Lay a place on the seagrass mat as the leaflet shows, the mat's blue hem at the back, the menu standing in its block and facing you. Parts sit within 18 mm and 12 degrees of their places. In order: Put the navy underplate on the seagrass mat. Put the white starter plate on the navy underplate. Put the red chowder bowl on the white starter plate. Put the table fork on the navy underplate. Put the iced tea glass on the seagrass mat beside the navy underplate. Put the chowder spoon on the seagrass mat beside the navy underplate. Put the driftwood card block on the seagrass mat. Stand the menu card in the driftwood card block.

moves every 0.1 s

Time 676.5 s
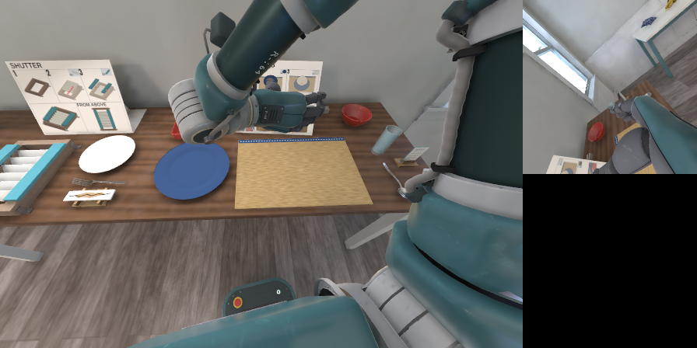C555 R514556343533524591592512463096t515488623i521606624m504606625r487607622l472604602e530489296

R499499499
R499497499
R499491498e500492501
R499483498e499483501
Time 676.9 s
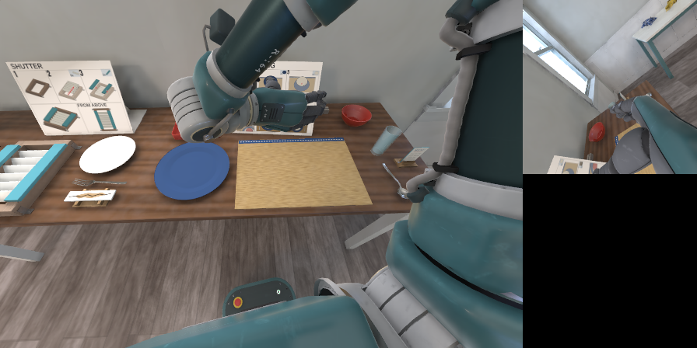C555 R514555343533524591592512463096t515488623i521606624m504606625r487607622l472604602e531490295

R499475498e500477500
R499473499e502476499
R499473499e502477499
R499476499e501478500
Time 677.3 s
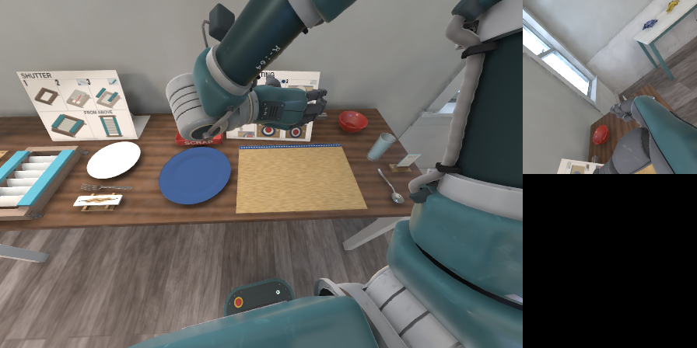C555 R514554344533524591592512463096t515488623i521606624m504606625r487607622l472604602e531489295

R499478498e500479501
R499479498e499479501
R499480498e499479502
R499485499e497482504
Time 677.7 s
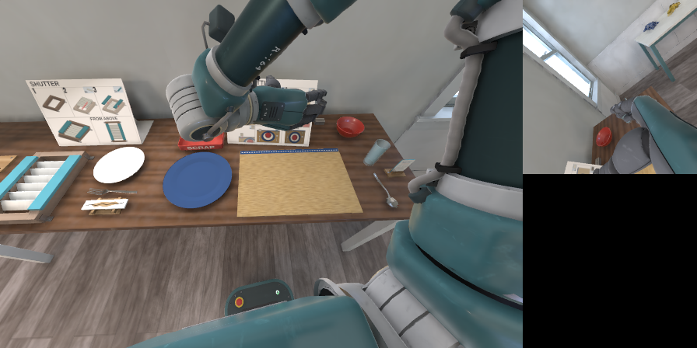C555 R514555343533524591592512463096t515488623i521606624m504606625r487607622l472604602e531490295

hold
hold
hold
R500498498
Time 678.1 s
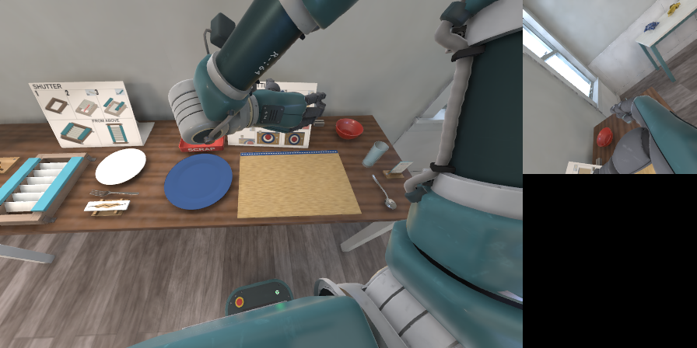C555 R514556344533524591592512463096t515488623i521606624m504606625r487607622l472604602e530489296

hold
R499499498
hold
Ri501500500r500489501l500498501
Ri502500500m501500500r500458494l502476507
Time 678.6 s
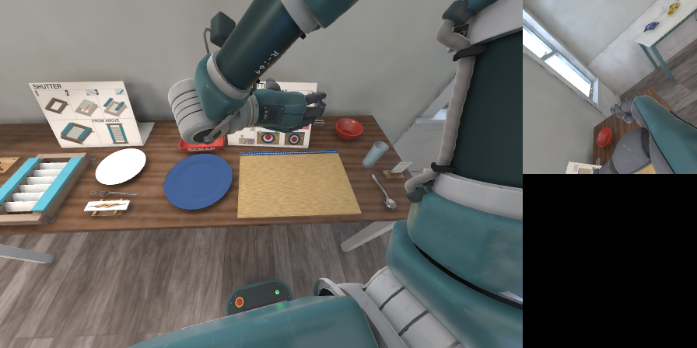C555 R514556343533524591592512463096t515488623i521606624m504606625r487604622l472604603e530489295

Ri502500500m502500500r502437467l506446496
Rm502500500r503449447l507439468
Rr502477457l505461455
Rl501489465
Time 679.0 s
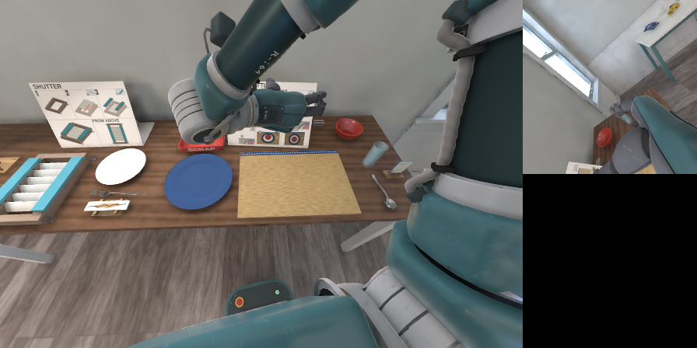C555 R514556343533524591592512463096t515488623i523606624m506606625r490540580l478541587e530489295

Rr500500496l500501484
Ri501498501r500500495l500501494
Rt500506501i501491501m500494500l501500497
R499498498t500511501i500486501m500488500
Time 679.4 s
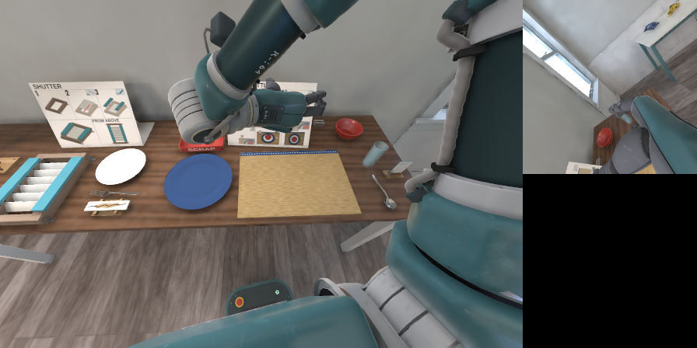C555 R514556343533524591592512463096t515488623i524604625m506606625r490540568l478539561e530489295

Rt500511501i500488500m500488500
Rt500512500i500490500m500488500
Rt500513500i500489500m500488500
Rt500513500i500488500m500488500
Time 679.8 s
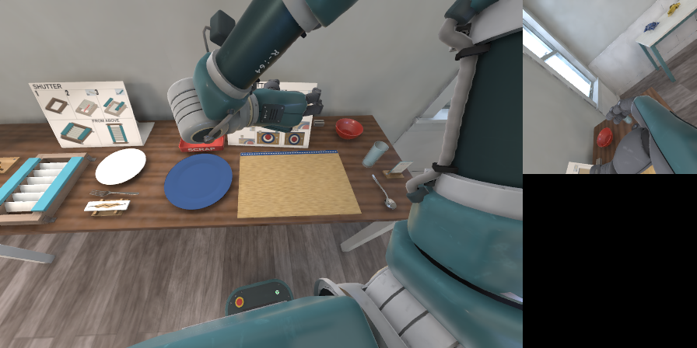C555 R514556343533524591592512463067t515505624i524586626m506589625r490540567l479539560e531489295

Rt500513500i500489500m500488500
Rt500511500i500488500m500488500
Rt500510500i500488500m500488500
Rt500509500i500494500m500488500
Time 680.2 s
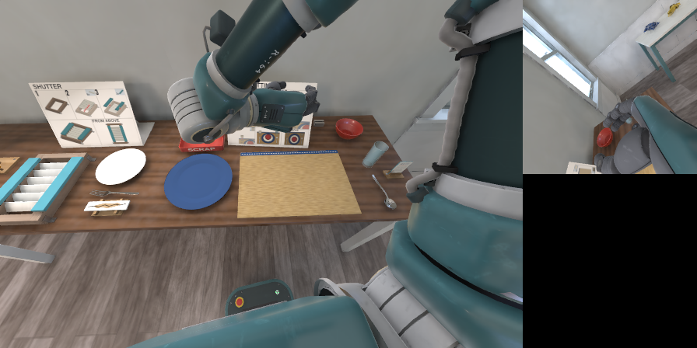C555 R514556343533524591592512463041t515518624i524573626m506575625r490540567l479539560e531489295

Rt500509500i500495500m500495500
Rt500503500i500497500m500496500
Rt500503500
Rt500503499i500497499m500497499l500500499
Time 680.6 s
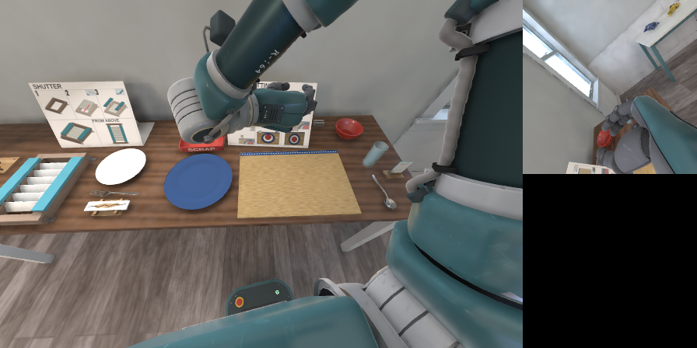C555 R514556343533524591592512463024t515526624i524565626m506566625r490540567l479539560e531489295

Rt501510497i499495498m500494498r500500497l500500498
Rt500502500i500499500m500499500r500501499l500500499
Rt500499501i500502501m500501501l500500501
Rl500500501
Rr500500501
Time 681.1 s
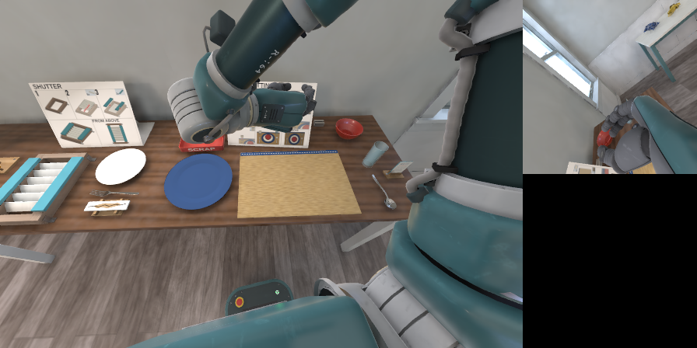C555 R514556343533524591592512463021t515528624i524565626m506565625r490540566l478539560e531489295

Rt500499500
hold
hold
R498499497
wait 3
R499500499
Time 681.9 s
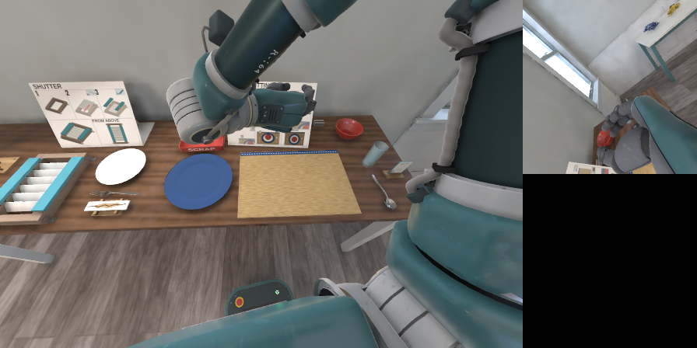C555 R514555343533524591592512463022t515528624i524565626m506565625r490540566l478539560e530489295

R497503500499499501500
R493509502496498502500
R488519505493497504500
R482529508489495506500e500517521
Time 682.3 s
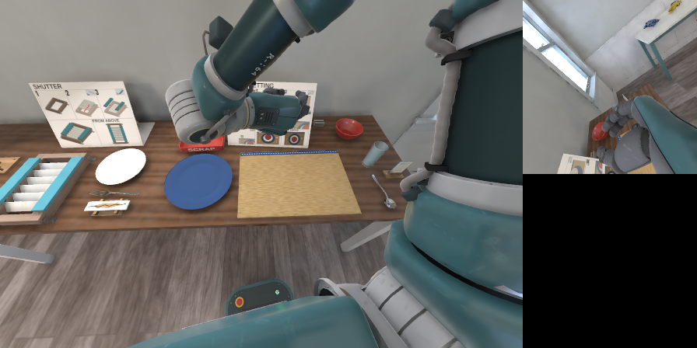C555 R511561345529532590593513465022t515528624i524565626m506565625r490540566l478539560e530491298

R475539509485493509500e502523527
R470548509482492512500e503529531
R465554508480491514500e503535533
R461559505478491515500e503541534
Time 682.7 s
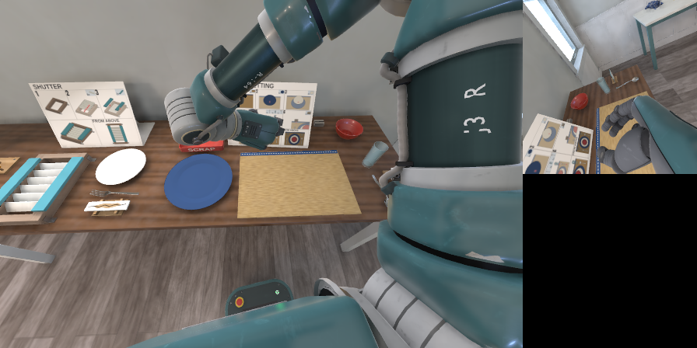C555 R498582348512557581593521471022t515528624i524565626m506565625r490540566l478539560e531502309

R458562503477490517500e505547534
R457563500476491518500e507551532
R457561497477491519500e508554529
R458559495478492520500e509556525
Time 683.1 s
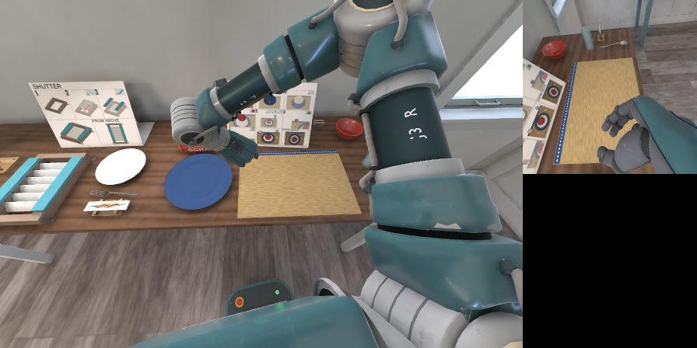C555 R480608347487580558590535473022t515528624i524565626m506565625r490540566l478539560e532521322

R461555494480494520500e510557521
R465551495482495519500e510555516
R470545495485496518500e510550511
R475540495487497516500e510545507
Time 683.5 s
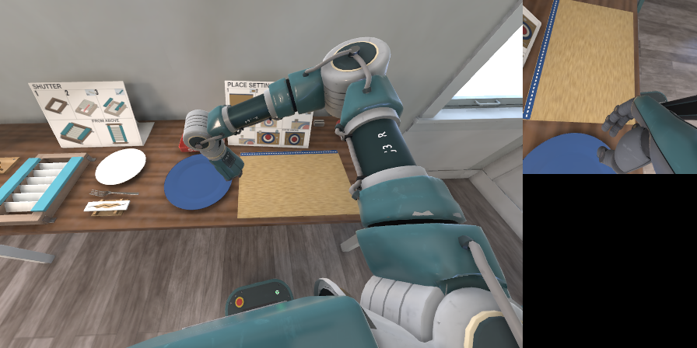C555 R466628344463585537580549467022t515528624i524565626m506565625r490540566l478539560e535543328

R480533496490499514500e510540504
R485527497492500511500e508535503
R489520498494500508500e505526501
R493513498497500505500e503515500
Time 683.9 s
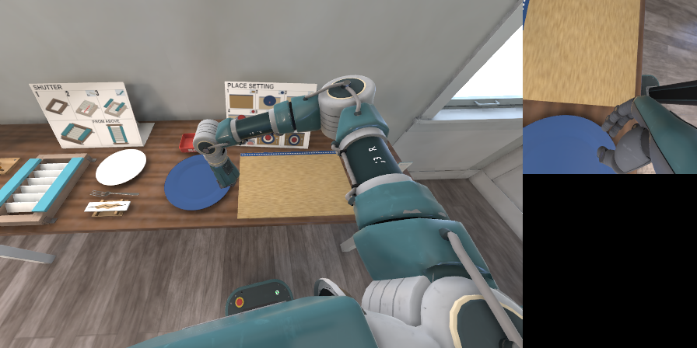C555 R460639343451583527573556462022t515528624i524565626m506565625r490540566l478539560e538557330

R496507498499500503500e502508500
Re501502500
hold
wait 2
R500509499
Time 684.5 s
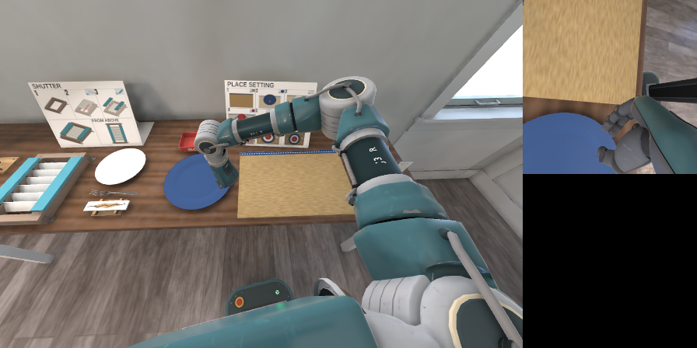C555 R459639343449582527572558461022t515528624i524565626m506565625r490540566l478539560e539558330

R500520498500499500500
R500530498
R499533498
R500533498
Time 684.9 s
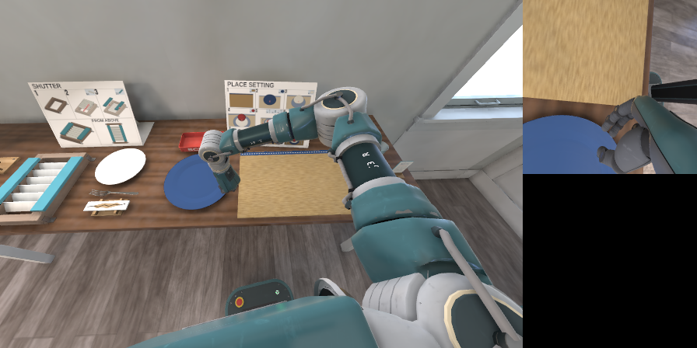C555 R459650343449582527572557462022t515528624i524565626m506565625r490540566l478539560e537564329

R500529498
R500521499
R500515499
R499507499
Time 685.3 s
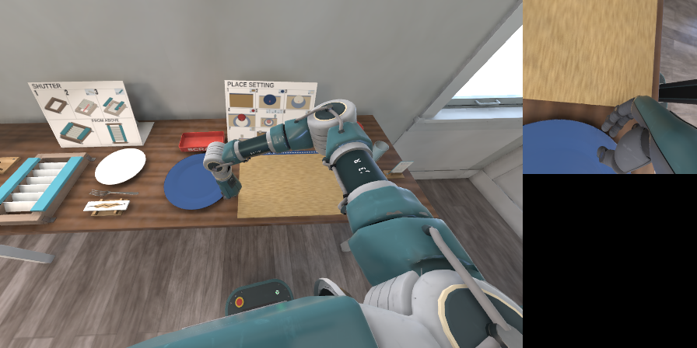C555 R459659343449582527572558462022t515528624i524565626m506565625r490540566l478539560e536570329

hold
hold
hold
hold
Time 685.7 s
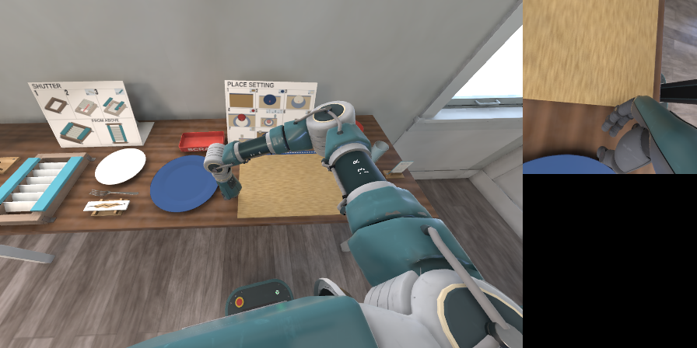C555 R459660343449582527572558462022t515528624i524565626m506565625r490540566l478539560e536570329

R489497497
R477495495
R468495492500500499500
R467497492
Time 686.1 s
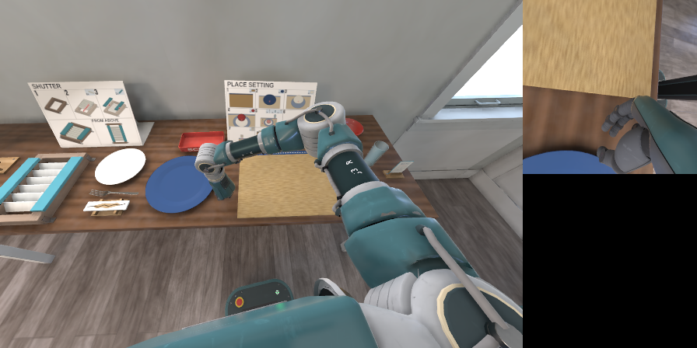C555 R452659342449582527573557462022t515528624i524565626m506565625r490540566l478539560e529571328

R476501494
R486504496
R496504498
hold
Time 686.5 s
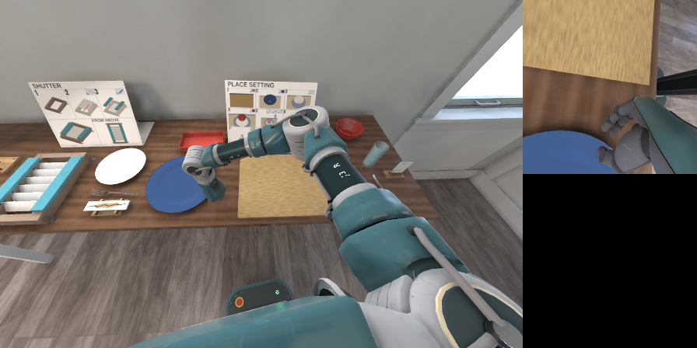C555 R445660340450582527573557462022t515528624i524565626m506565625r490540566l478539560e523572327

R500500499
hold
hold
R510495498500499500500
R522491497500496500500
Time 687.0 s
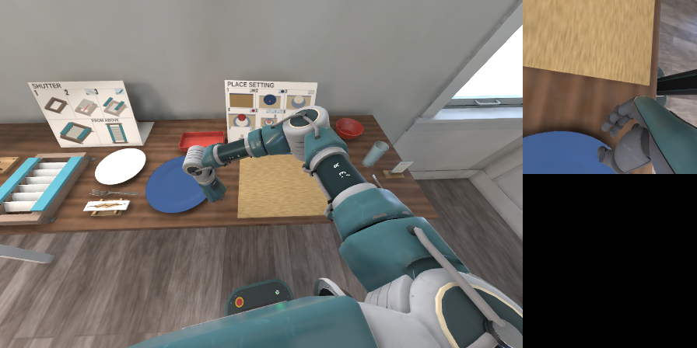C555 R447659340450582526573557462022t515528624i524565626m506565625r490540566l478539560e524572327

R536485497500493500500
R543483495500491501500
R543482495500492500500
R537485495500493500500
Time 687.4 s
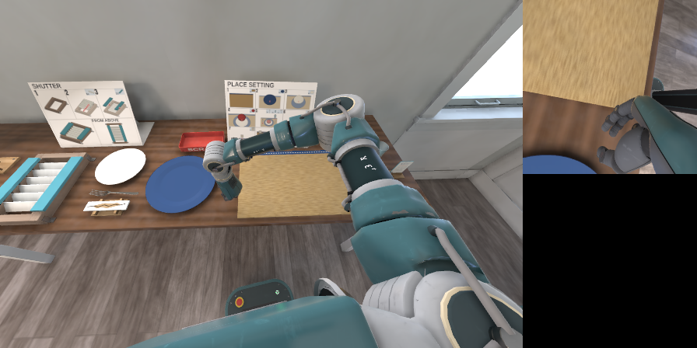C555 R462653338446582521576558470022t515528624i524565626m506565625r490540566l478539560e541566329

R525489496500495500500
R515493497500496500500
R506497498e504493500
Re501496500
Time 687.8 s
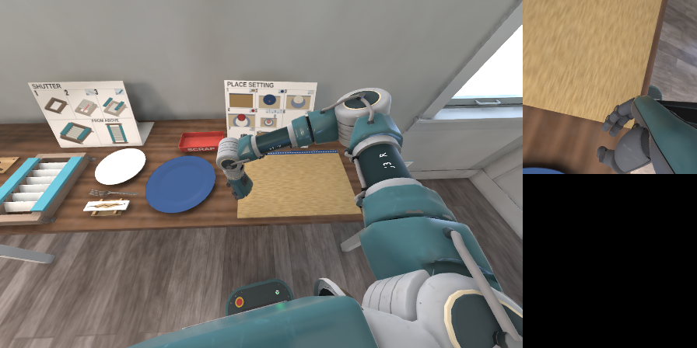C555 R469650338445582518577558474022t515528624i524565626m506565625r490540566l478539560e548562329

hold
hold
hold
hold
B500501499
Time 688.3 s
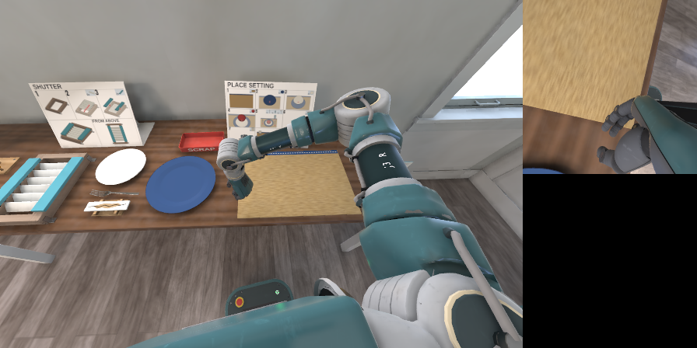C555 R470650338445582518577558474022t515528624i524565626m506565625r490540566l478539560e548563329

B501507496
B502520490
B504536482
B505549475
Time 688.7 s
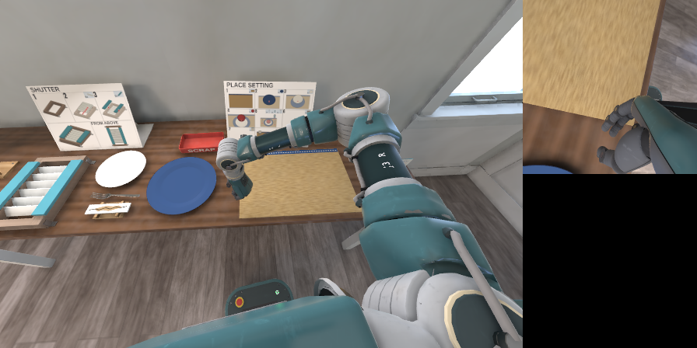C555 R468650337445581518577558474022t515528624i524565626m506565625r490540566l478539560e546563328

B507558471
B507563469
B508563468
B507559470
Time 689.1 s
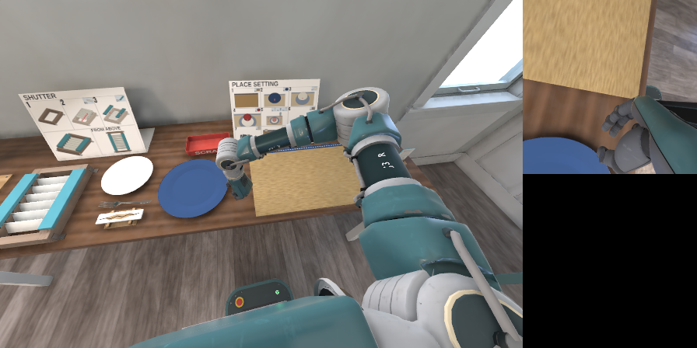C555 R470650338445582518578558474022t515528624i524565626m506565625r490540566l478539560e548563329

B506551474
B504540479
B503525486
B501510494
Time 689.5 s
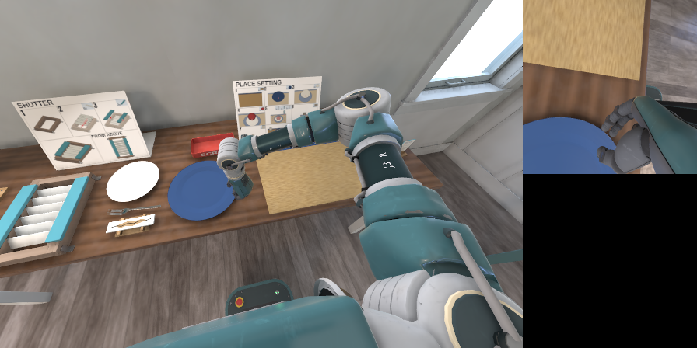C555 R471650338445582518578557474022t515528624i524565626m506565625r490540566l478539560e550563329

hold
hold
hold
hold
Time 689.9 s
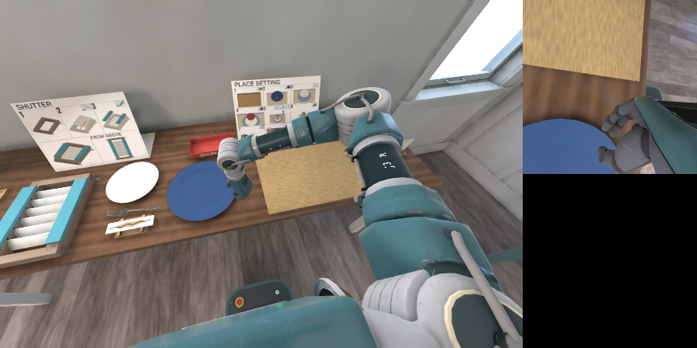C555 R470650338445582518577558474022t515528624i524565626m506565625r490540566l478539560e548563328

hold
hold
hold
hold
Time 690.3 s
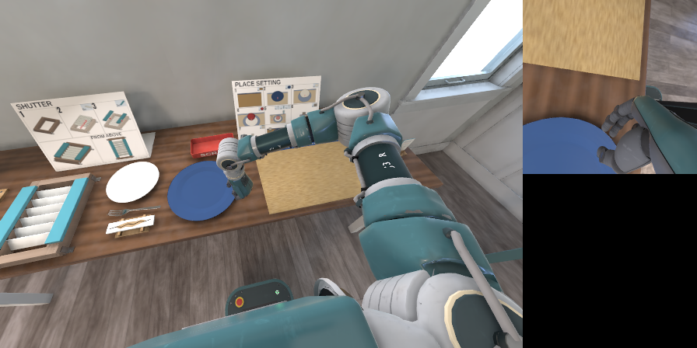C555 R470650338445582518577558474022t515528624i524565626m506565625r490540566l478539560e549563329

R498512499
R496523499
R497527498500499499500
R499520499
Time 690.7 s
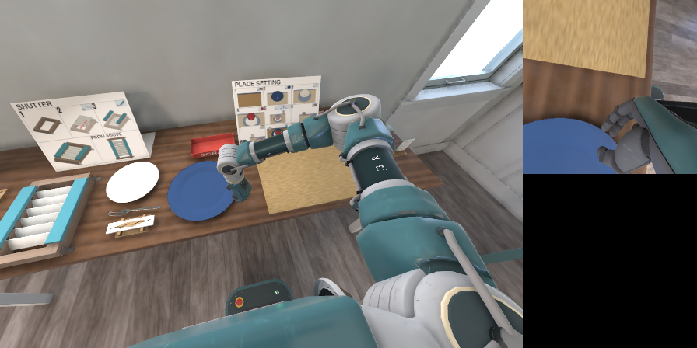C555 R469657338445582518578557474022t515528624i524565626m506565625r490540566l478539560e546567328

R500512499
hold
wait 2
R499500499
R499502499
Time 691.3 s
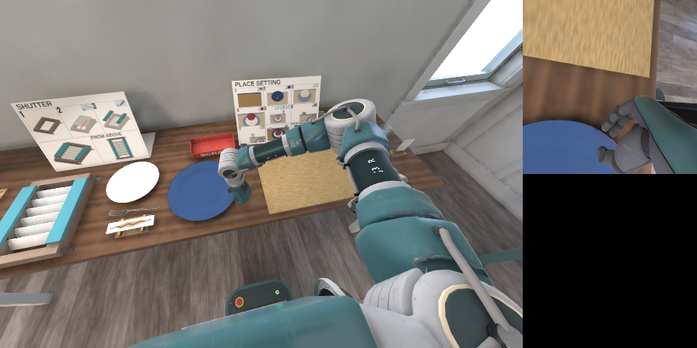C555 R469660338446582517578557475022t515528624i524565626m506565625r490540566l478539560e545569328

R499504499
R499505498501501500500
R499505498
R499505499
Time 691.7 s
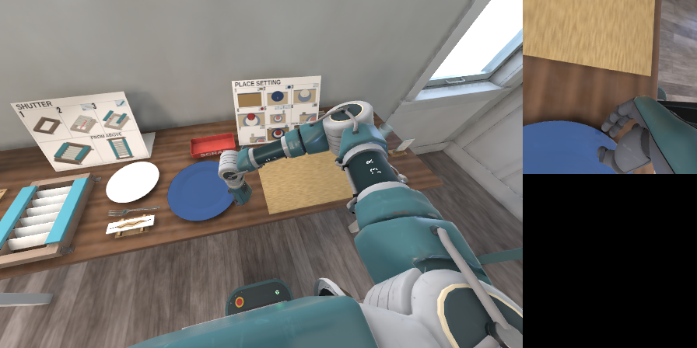C555 R469662337446582518578557474022t515528624i524565626m506565625r490540566l478539560e545570328

R500505500
R500504499
R500504499
R499505499
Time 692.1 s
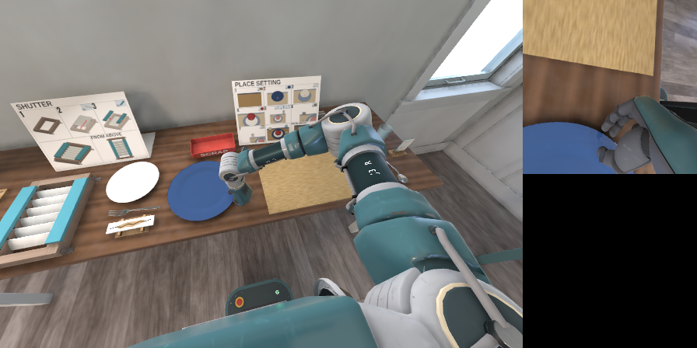C555 R469664338446582519578558475022t515528624i524565626m506565625r490540566l478539560e545571328

R499505499
R499504498
R500503499
R500503499
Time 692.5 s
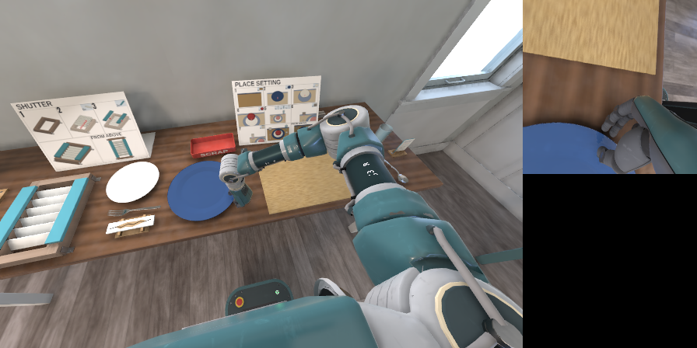C555 R469666337446582519578557475022t515528624i524565626m506565625r490540566l478539560e544572328

R500503499
R499504499
R499504499
R499499499m500502500
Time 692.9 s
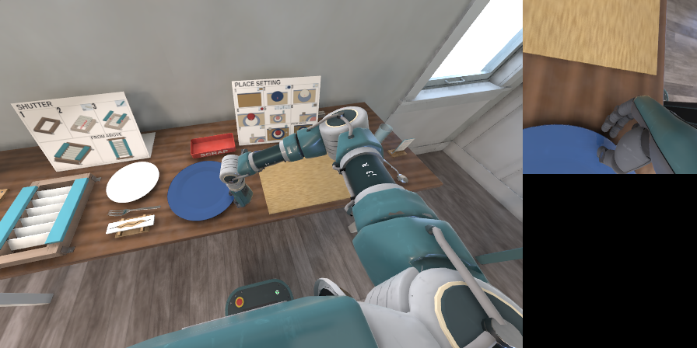C555 R469667338446582519578557475020t515528624i523564625m506563625r490540566l478539560e544573328

Rm501503501
Rm501504501
hold
hold
hold
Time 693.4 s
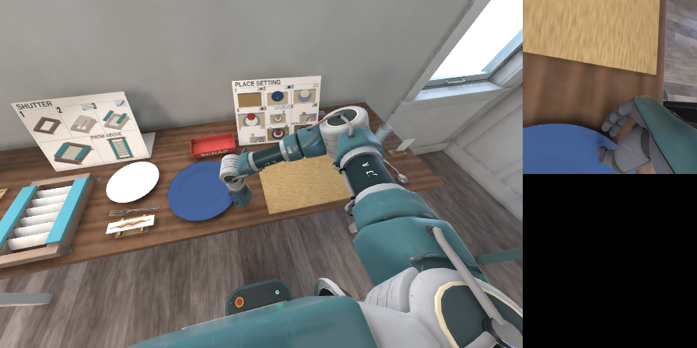C555 R469667338446582518578557474022t515528624i524565626m507565625r490540566l478539560e544573328

R481500505
R466499510500500501500
R468495508502500507500m500502500
R485490503504500513500m499501500
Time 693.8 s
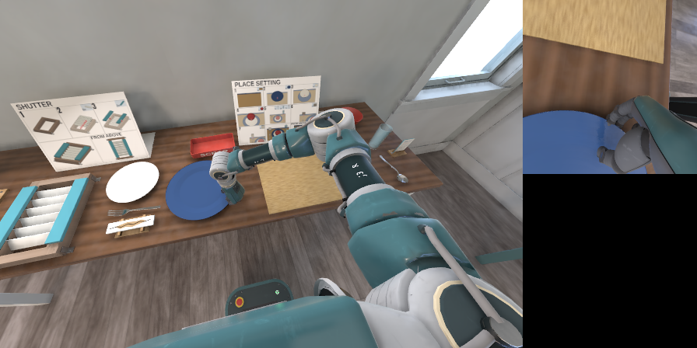C555 R461666340445582518577558474023t515528624i524567626m507567626r490540566l478539560e537574328

R499485499506500517500i500498499
R502481498507499519500i500497499m499498500
R501481498507499520500m500498500
R499483498506500518500t500502500i500498499m500499499
